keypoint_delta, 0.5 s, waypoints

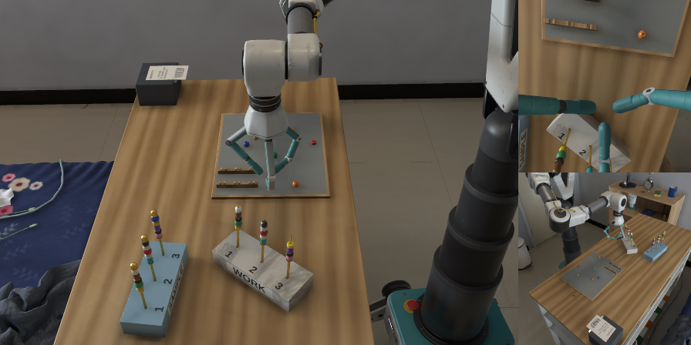R -9 808 879, 1 100 0, 91 -1 -41, 24, tips 0 -18 167, 16 9 167, -16 9 168. Base. Camera 1729, -2 66 75, 100 4 0

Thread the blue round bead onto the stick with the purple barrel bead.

R459570696508500507489500493t500500500i500500500m500500500 B500500500
